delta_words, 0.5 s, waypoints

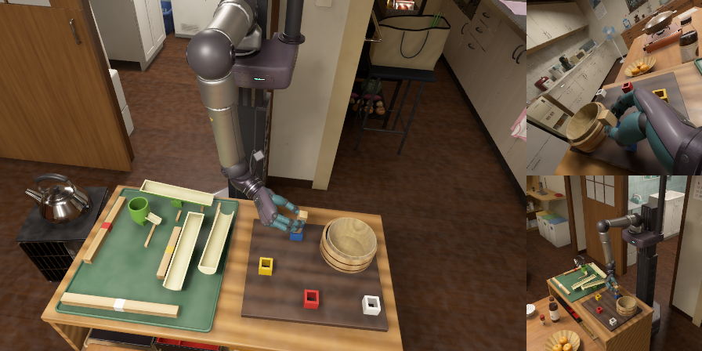R 129 743 591, 92 38 -8, -10 2 -100, 16, tips 16 30 124, 23 62 125, 6 60 125, -10 43 56, -22 42 51. Base. Camera 853, 3 70 71, 100 -4 0

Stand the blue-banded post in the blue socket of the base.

R left 5 down 11 away 6 tipnear 3 tipright 3 close 15t500531487i498486495m499485492r500500500l501499501 B500500500
